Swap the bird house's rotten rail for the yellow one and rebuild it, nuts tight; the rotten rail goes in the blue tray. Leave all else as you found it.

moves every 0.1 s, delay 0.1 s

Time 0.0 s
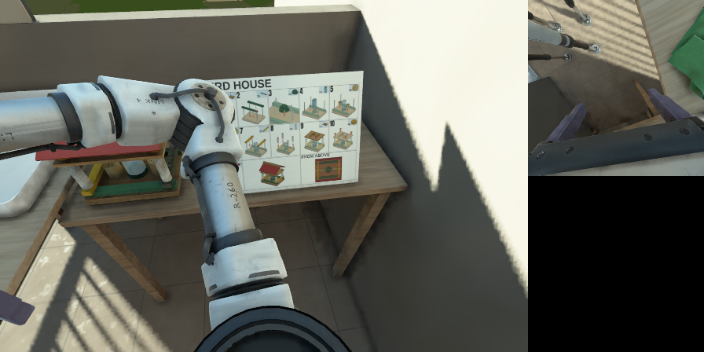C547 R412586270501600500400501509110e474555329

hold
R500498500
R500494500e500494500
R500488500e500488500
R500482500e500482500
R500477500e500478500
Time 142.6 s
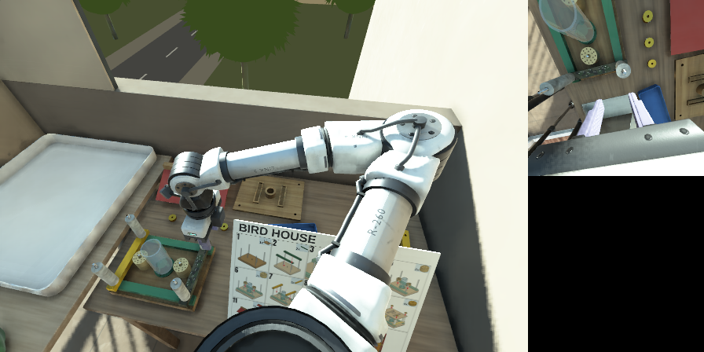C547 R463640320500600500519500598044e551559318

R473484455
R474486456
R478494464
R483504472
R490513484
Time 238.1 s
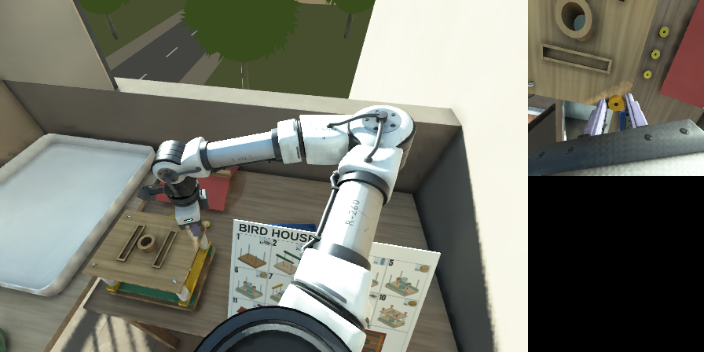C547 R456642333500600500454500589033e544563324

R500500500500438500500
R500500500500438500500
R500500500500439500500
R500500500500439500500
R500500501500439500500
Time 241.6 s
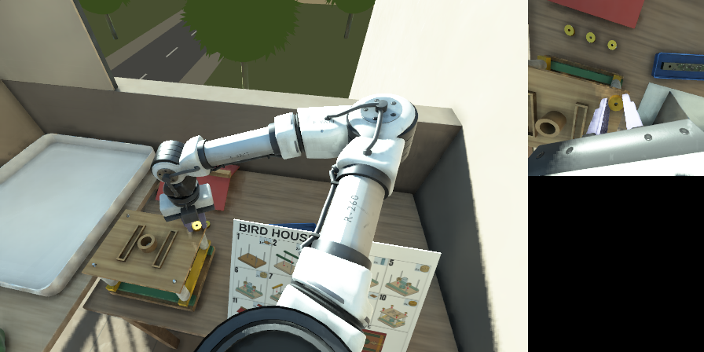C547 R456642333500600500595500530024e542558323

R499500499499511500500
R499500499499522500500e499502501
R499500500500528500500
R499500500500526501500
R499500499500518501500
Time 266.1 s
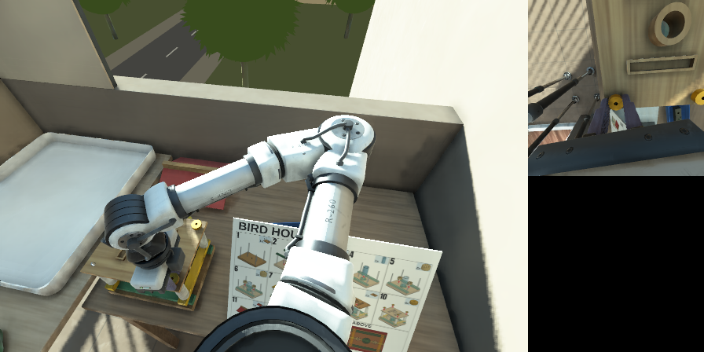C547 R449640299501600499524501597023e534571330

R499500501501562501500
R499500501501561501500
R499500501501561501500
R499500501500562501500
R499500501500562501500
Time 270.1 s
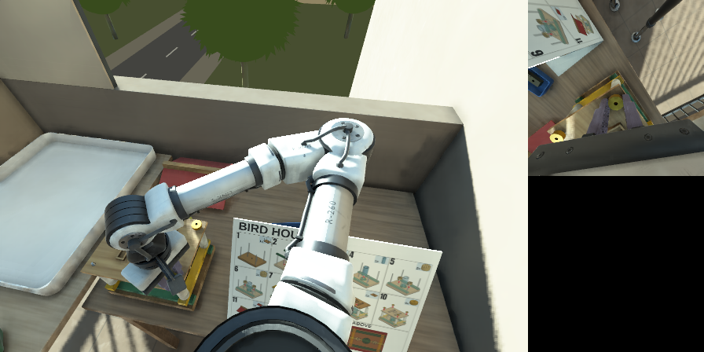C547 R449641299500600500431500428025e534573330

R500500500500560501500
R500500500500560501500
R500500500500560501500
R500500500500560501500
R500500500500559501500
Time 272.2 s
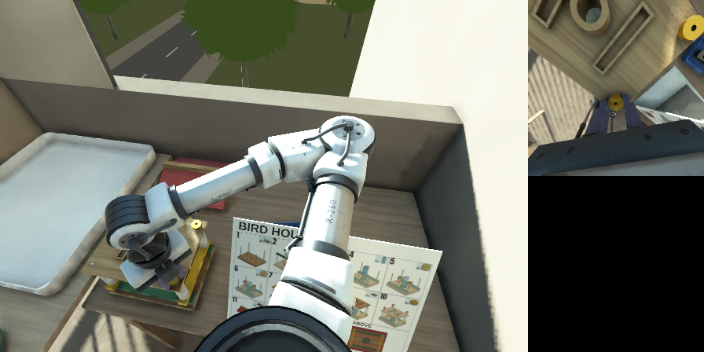C547 R449641299500600499572500570025e534571330

hold
R500500500500500500500
hold
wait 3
R500488501
R499476503500498500500
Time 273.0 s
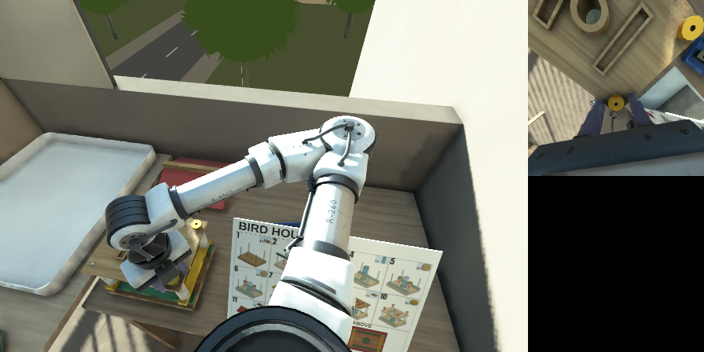C547 R449640299500600500572500569042e534571330

R498473514500491500500
R495479526500483499500
R492490541500474499500
R489499551500467500500
R488504557500464500500
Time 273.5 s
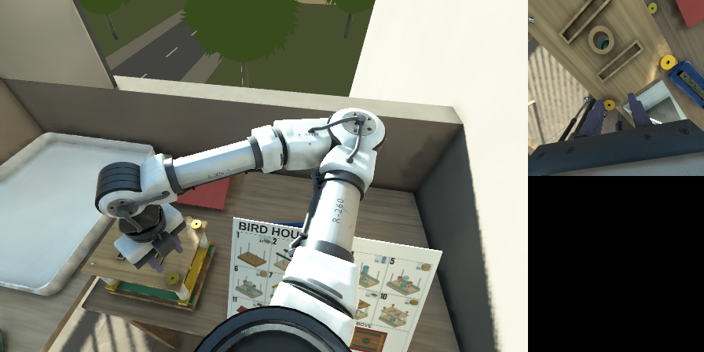C547 R447631312500600500550500587042e536568329

R488504558500463500500
R488504558501463500500
R488505559501463500500
R488508558501463500500e483512507
R488514556500465500500
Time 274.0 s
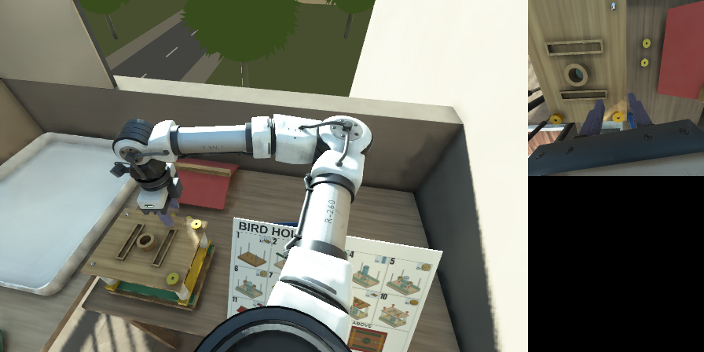C547 R441633341500600500487501599042e530573332

R489526549500469500500
R491538540501474500500
R494550527501483501500
R497556515501491501500
R498558506
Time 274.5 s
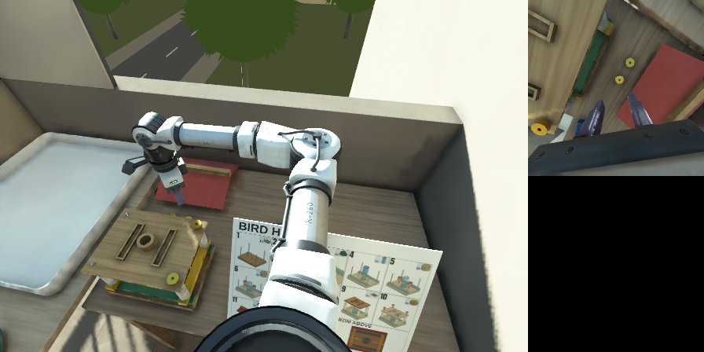C547 R437650362500600499446501584042e522585334

R499554501501499500500
R499543500
R500530500
R500515500
hold
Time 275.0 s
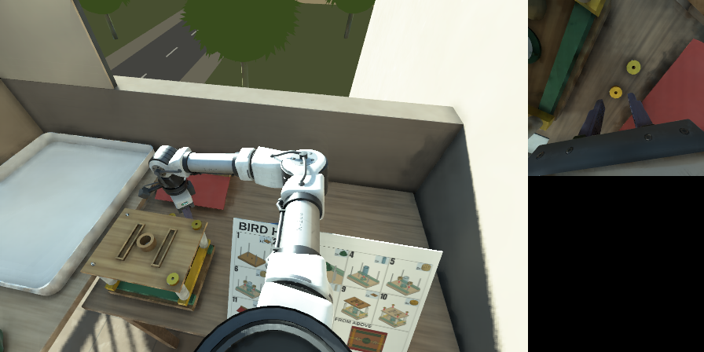C547 R436672362500600500444500583042e520594333

hold
hold
hold
R499500500e499494501
R499500499e495476504
R499500499e489462506
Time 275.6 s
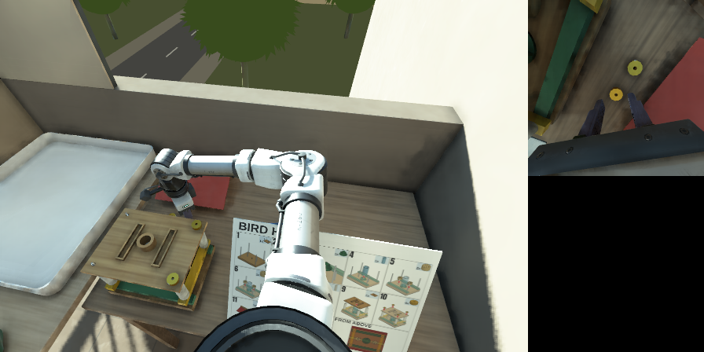C547 R436673362500600500444500583042e519590334

Re485457505
R499500500
R499501499e477451502
Re469435501
R500497502501500500500e469446498
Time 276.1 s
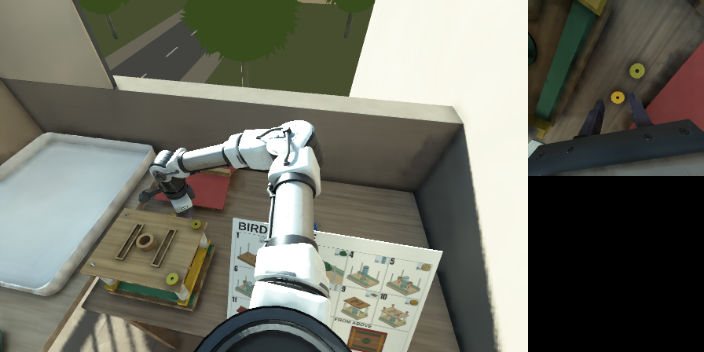C547 R436673362500600500444500583042e510569335

Re475466496
R500500500e475470495
Re483481496
hold
R500500500
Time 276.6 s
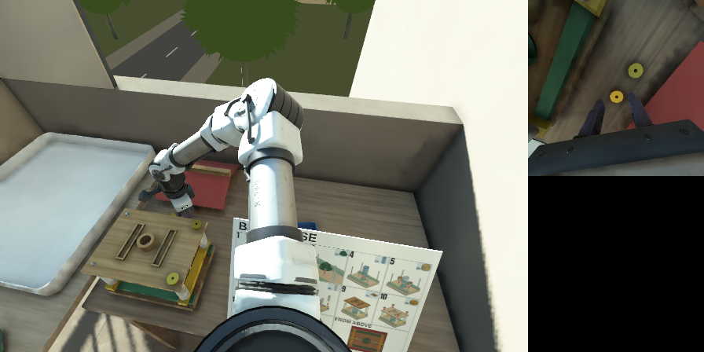C547 R436673362500600500444500583042e501557334

hold
hold
R499509500e500511503
R498517500e503521505
R499520499e504523505
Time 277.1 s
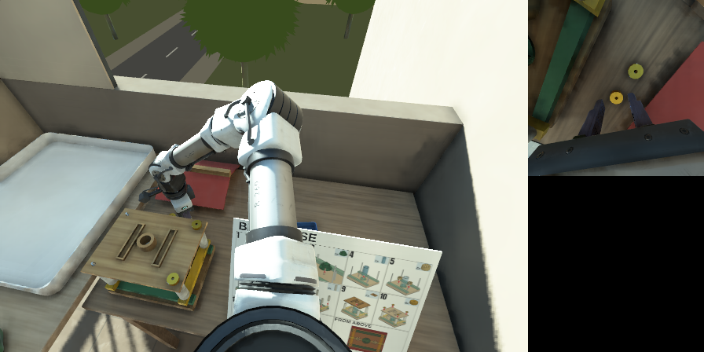C547 R436676362500600500444500583042e501561335

R500516500e504518503
R500509500
hold
hold
R500500499500500500475
hold
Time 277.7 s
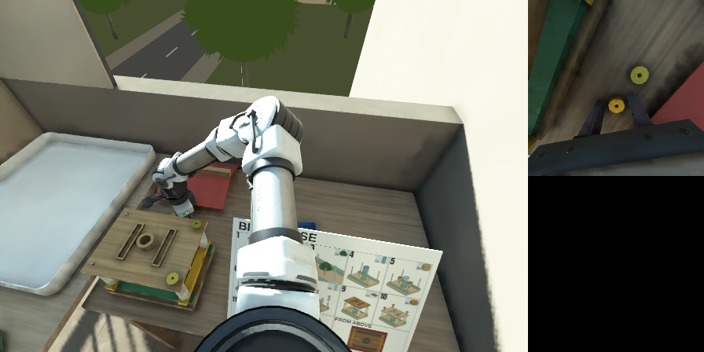C547 R436680362500600500444500583042e502566336

R500500500
hold
hold
hold
hold
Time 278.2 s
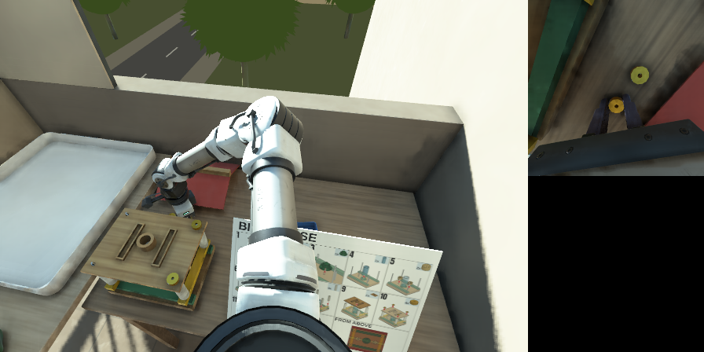C547 R436680362500600500444500583025e502566336

R500500500500500500492
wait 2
R500488500e507499500
R500475500e515496499
R501460501e516483496
R501451500
R500444500e514474493
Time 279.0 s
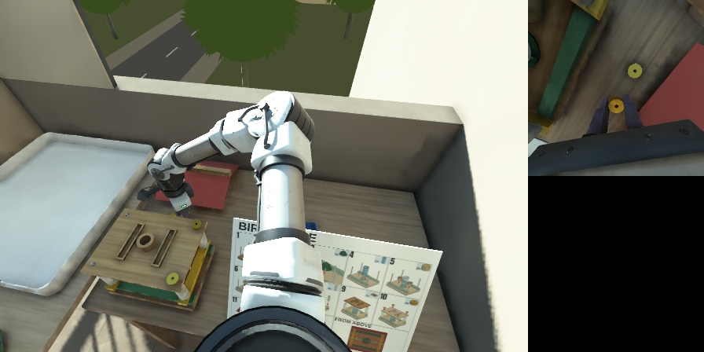C547 R436666362500600500444500583025e508559334

R499443498499499500500e517480493
R498444496500494500500e515482493
R495446490500487500500e513487494
R488454481500475500500e507491496
R482465471500463499500e504505501
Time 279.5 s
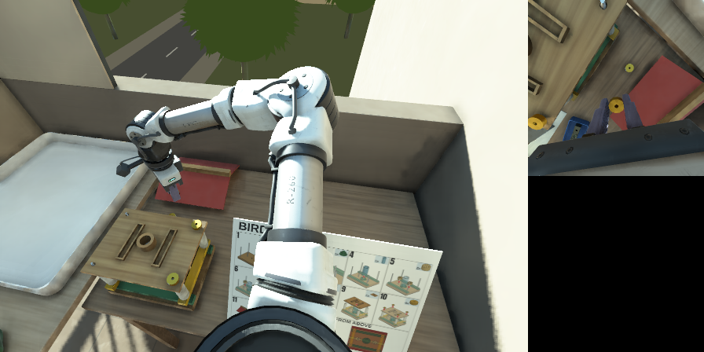C547 R433638358499600500430499571025e515551331

R478480466500455499500e496513505
R477492464500452499500e490511505
R476499462500451500500
R475500461500451500500
R475500462500451500500
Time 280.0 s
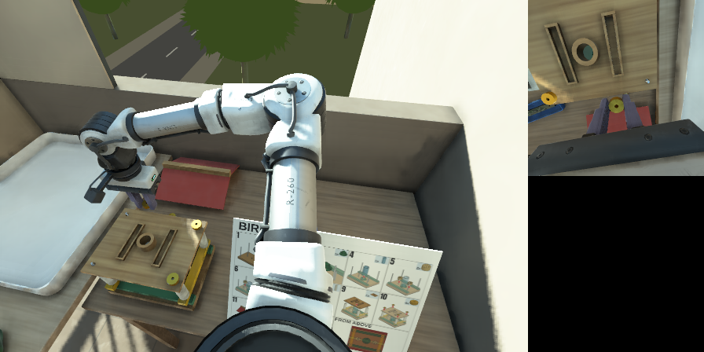C547 R421633339500600500400500495025e510555333

R475501463500451500500
R476501462499451500500
R476501462500451500500
R476500462500451500500
R476500463500452500500
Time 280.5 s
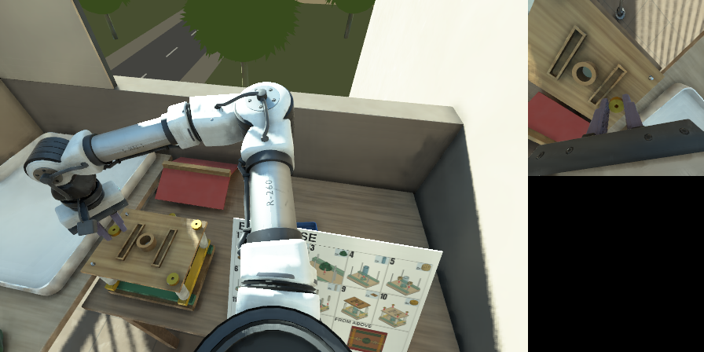C547 R409633320500600500440500420025e497560334

R479501468500458500500
R484504474500466500500
R490510483500478500500
R494514491500488500500
R498511497
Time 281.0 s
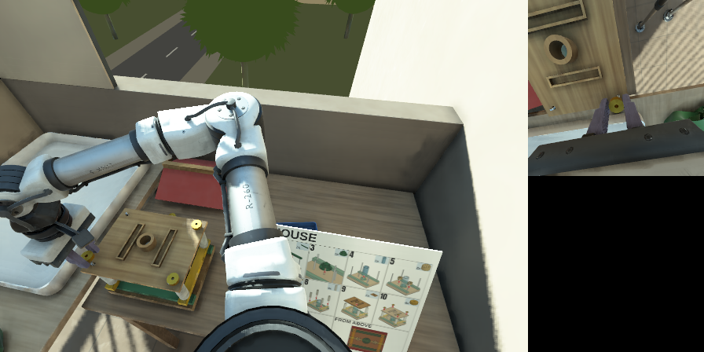C547 R401637308500600500488500401025e487564334

hold
hold
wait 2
R500500500500499500500
R500501500
R500502500
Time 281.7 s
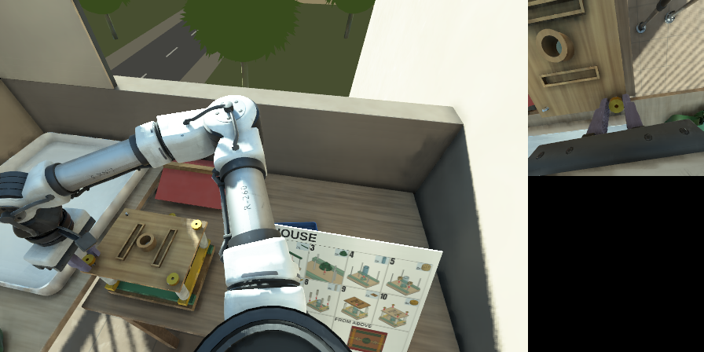C547 R401638308500600500489500401025e487564334

R500503500
R500503500
R500504500
R500504500
R500504500
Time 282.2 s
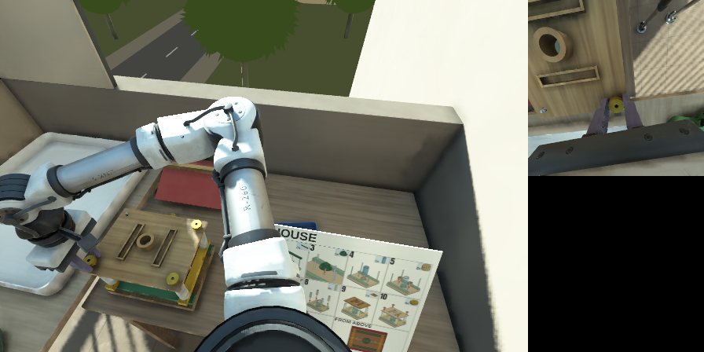C547 R401640308500600500489500401025e487565334

R500504500
R499504500
hold
hold
R500503500500524500500
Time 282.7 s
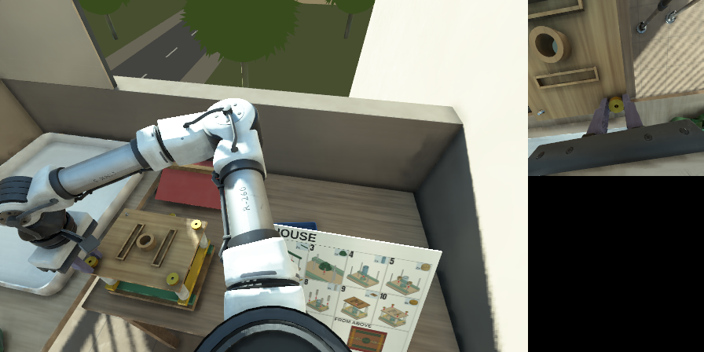C547 R401641308500600500489500401024e486566335

R500503499500548500500
R500503499500561500500
R500503499500562500500
R499503499500562500500e498490498
R499503499500562500500
